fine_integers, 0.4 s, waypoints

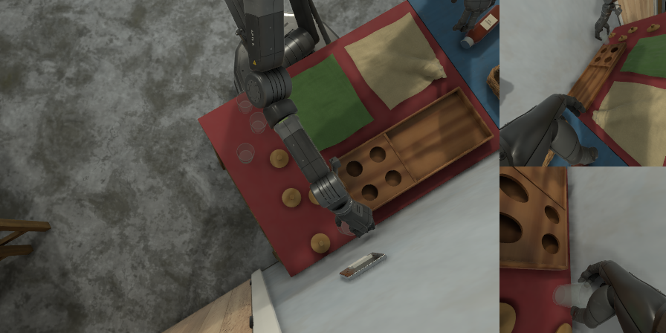R 619 -413 850, 26 -31 -91, 77 64 0, 43, tips 15 18 124, 24 75 125, 6 77 125, -10 40 62, -21 40 56. L 375 183 977, 0 0 -100, -79 61 0, 68, tips 15 -6 124, 24 -88 125, 6 -88 125, -10 -40 67, -21 -39 60. Base. Camera 454 -646 2057, -12 11 -99, 66 75 0
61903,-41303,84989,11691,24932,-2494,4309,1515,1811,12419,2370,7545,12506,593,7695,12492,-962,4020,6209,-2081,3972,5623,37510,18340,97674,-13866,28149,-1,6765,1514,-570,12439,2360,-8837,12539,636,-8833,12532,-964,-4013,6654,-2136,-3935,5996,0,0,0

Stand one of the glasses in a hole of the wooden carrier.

61826,-38844,89252,12134,24760,-2610,2797,1612,3792,12101,2267,6585,12392,592,6614,12297,-959,4019,5812,-2090,3996,5339,37546,18302,97670,-13865,28149,0,6813,1526,-540,12438,2401,-8872,12538,608,-8802,12531,-978,-4018,6618,-2121,-3937,6008,7,5,2
